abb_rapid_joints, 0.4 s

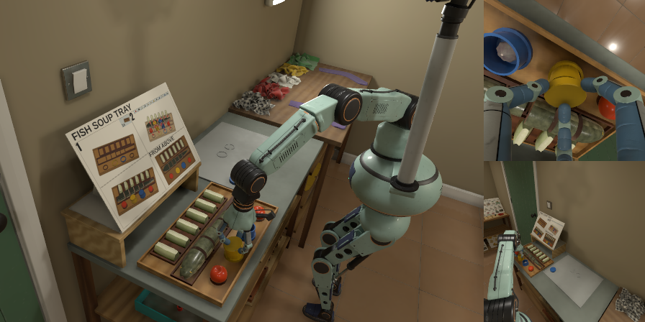R joints -59 68 50 -9 57 -25, 337 589 66, 5 1 -100, 2 100 1, 40, tips 0 -31 145, 29 16 146, -18 11 143. Torso joints 291. Base. Camera 95 1321 885, 27 -78 -56, -91 -40 11
MoveAbsJ [-59.1,67.5,50.3,-9.5,57.2,-24.9], vmax, fine, tool0;
g_MoveTo 40.5;
Set_thumb [0.0,-31.0,145.5];
Set_index [28.6,16.3,145.9];
Set_middle [-17.9,10.6,142.6];
Set_torso [291.1];
Set_base [0.0,0.0,0.0];

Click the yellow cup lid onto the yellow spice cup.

MoveAbsJ [-59.3,67.3,50.8,-9.6,57.2,-24.5], vmax, fine, tool0;
g_MoveTo 25.2;
Set_thumb [1.0,-21.0,142.5];
Set_index [16.2,4.3,141.0];
Set_middle [-19.5,11.1,143.6];
Set_base [0.0,0.2,0.0];
